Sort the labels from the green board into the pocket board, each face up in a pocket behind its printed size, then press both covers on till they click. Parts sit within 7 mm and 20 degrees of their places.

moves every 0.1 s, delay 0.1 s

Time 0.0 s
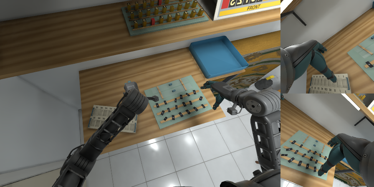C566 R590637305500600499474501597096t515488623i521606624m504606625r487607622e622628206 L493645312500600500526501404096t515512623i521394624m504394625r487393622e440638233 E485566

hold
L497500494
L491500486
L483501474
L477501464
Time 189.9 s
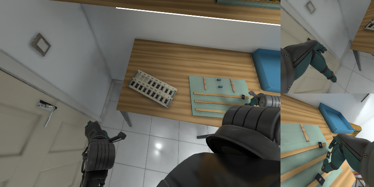C565 R677674313500600500584500555028t516517607i516577608m506544574r490541566e617613217 L455644266499600500571501430096t515512623i521394624m504394625r487393622e445641174 E455566

R519516496
R509512499500501500500
R502507500
R500503500
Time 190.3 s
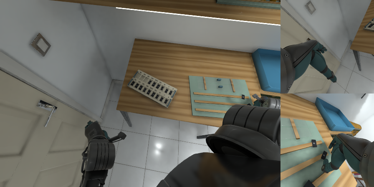C565 R684680311500600500584500554028t516517607i516577608m506544574r490541566e616617221 L455644266499600500571501430096t515512623i521394624m504394625r487393622e445641174 E455566

hold
hold
R500506501
R500512501499501499500
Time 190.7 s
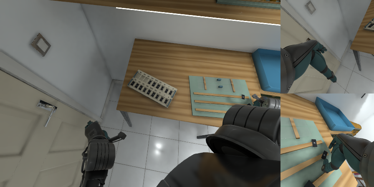C565 R684681311500600500584500554028t516517607i516577608m506544574r490541566e616617221 L455644266499600500571501430096t515512623i521394624m504394625r487393622e445641174 E455566

R500513501
R500510502
hold
R500502500
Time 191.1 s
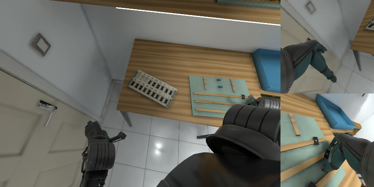C565 R684686311501600499585500553028t516517607i516577608m506544574r490541566e616619223 L455644266499600500571501430096t515512623i521394624m504394625r487393622e445641174 E455566

hold
hold
Rt501505500i501495500
hold
Ri501495500
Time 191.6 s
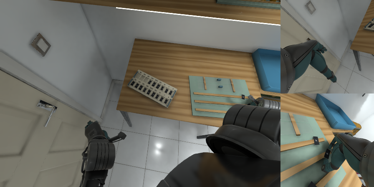C565 R684686311501600499585500553027t516517607i516576608m506544574r490541566e615619223 L455644266499600500571501430096t515512623i521394624m504394625r487393622e445641174 E455566

Rt501503500i500500499
Rt500502500
hold
Rt500503500
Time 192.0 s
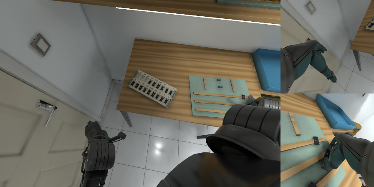C565 R684686311501600499585500553020t517523607i517573607m506544574r490541566e615619223 L455644266499600500571501430096t515512623i521394624m504394625r487393622e445641174 E455566

hold
Rt501503500
hold
hold
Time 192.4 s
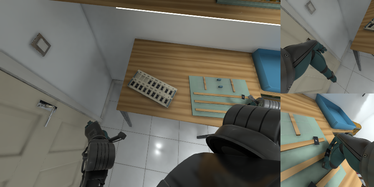C565 R684686311501600499585500553018t517526607i517573607m506544574r490541566e615619223 L455644266499600500571501430096t515512623i521394624m504394625r487393622e445641174 E455566

Rt500502500
Rt499498499i500499500
Rt499500499i500496500m500500498r500500498
Rt500501499i500496499m500500497r500500497
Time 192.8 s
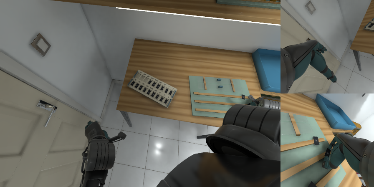C565 R684686311501600499585500553017t517526606i517573607m506544574r490541566e615619223 L455644266499600500571501430096t515512623i521394624m504394625r487393622e445641174 E455566

Rt500503499i500496499m500500497
Rt501504499i501496499m500500497r500500497
Rm500500497r500500497
Rm500500497
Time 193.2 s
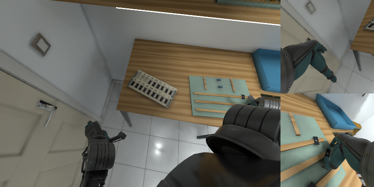C565 R684686311501600499585500553017t517525606i517572607m507544570r490541561e615619223 L455644266499600500571501430096t515512623i521394624m504394625r487393622e445641174 E455566

R499499500m500500497r500500497
R499494500m500500497
R499488500
R494481500500496500500m500500497r500501498
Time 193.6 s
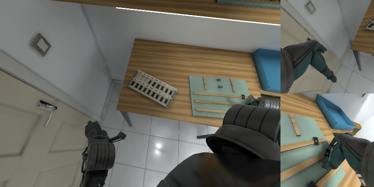C565 R684684311501600499585500553017t517525606i517572607m507544566r490541559e616619223 L455644266499600500571501430096t515512623i521394624m504394625r487393622e445641174 E455566

R485476500500491500500
R468476499500482500500e509465474
R452480499500474501500m500501498r500501499e512452469
R442487498500468501500e501465472
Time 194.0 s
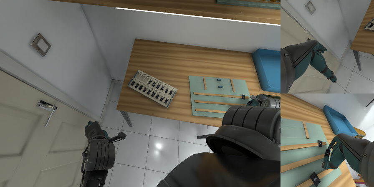C565 R674675312501600499573500568017t517525606i517572607m507544564r490542557e617612216 L455644266499600500571501430096t515512623i521394624m504394625r487393622e445642174 E455566

R436494500501465501500e488487478
R434499502501464501500e484498483
R436500503500464501500e488500489
R437499504500464500500e492501494
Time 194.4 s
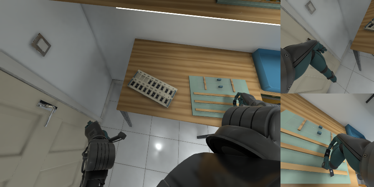C565 R647672312501600500531500595018t517525606i517572607m507545562r490543556e614603206 L455644266499600500571501430096t515512623i521394624m504394625r487393622e445641174 E455566

R436500506500464501500e498501499
R436500507500463501500e505501505
R437500509501463501500e511502511
R438500511500464501500e518502517
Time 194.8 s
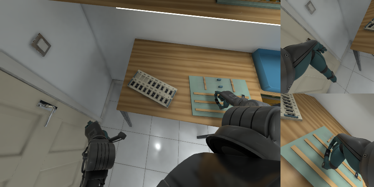C565 R620672314501600500478500597018t517525606i517572607m507545562r490543556e613603205 L455644266499600500571501430096t515512623i521394624m504394625r487393622e445641174 E455566

R438500512500464500500e521506526
R439500515500463500500e511524531
R440500517500464501500e510530539
R440500519500464501500e518523550
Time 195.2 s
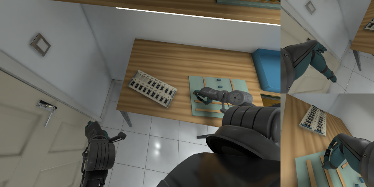C565 R594672320501600500431500572018t517525606i517572607m507545562r490543556e619608215 L455644266499600500571501430096t515512623i521394624m504394625r487393622e445641174 E455566

R443500520500464500500e515524558
R444499523500464500500e501534564
R442499525500465500500e498530572
R443500527500465500500e499518581
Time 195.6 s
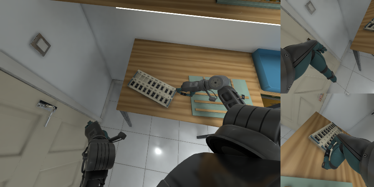C565 R569672329500600500404500526018t517525606i517572607m507545562r490543556e623620239 L455644266499600500571501430096t515512623i521394624m504394625r487393622e445641174 E455566

R445500528500464500500
R445500530500464500500
R446500531500466500500
R452499529500469500500e471493578
